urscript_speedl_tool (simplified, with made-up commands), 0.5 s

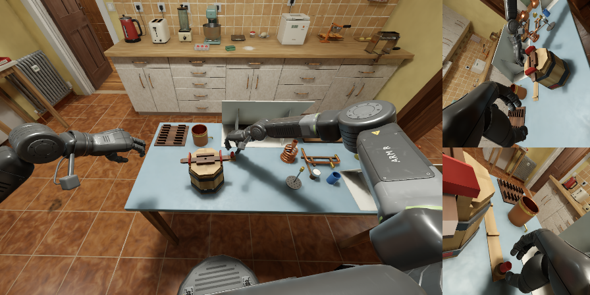R 58 601 527, -4 100 3, -76 -5 65, 29, tips 14 25 125, 23 69 126, 6 69 125, -10 40 66, -21 39 60. L -291 419 339, -5 94 34, -85 13 -50, 35, tips 15 -22 124, 24 -72 125, 6 -72 125, -10 -40 66, -21 -39 60. Base. Head -8 48. Camera 671, 0 74 67, 100 0 0

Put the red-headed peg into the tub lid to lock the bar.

right: speedl(in_tool([0.004, -0.002, 0.038, 0.00, 0.00, 0.00]), a=5)
right: rq_move(255)
right: set_thumb([0.001, 0.020, 0.000])
right: set_index([0.000, -0.020, 0.000])
right: set_middle([0.000, -0.020, 0.000])
right: set_ring([0.000, 0.000, 0.000])
right: set_little([0.000, 0.000, 0.000])
left: speedl(in_tool([0.000, 0.000, 0.000, 0.00, 0.00, 0.00]), a=5)
left: rq_move(160)
left: set_thumb([0.000, 0.000, 0.000])
left: set_index([0.000, 0.000, 0.000])
left: set_middle([0.000, 0.000, 0.000])
left: set_ring([0.000, 0.000, 0.000])
left: set_little([0.000, 0.000, 0.000])
set_base([0.000, 0.000, 0.000])
set_head([0.00, 0.00])
